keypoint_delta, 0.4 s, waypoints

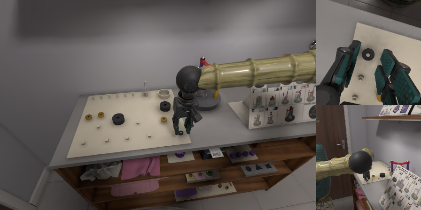R 100 470 394, 0 100 0, -99 0 -12, 36. Base. Head -3 41. Camera 525, 0 66 75, 100 0 0

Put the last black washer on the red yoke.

R500525501499501501499501501 B500500500
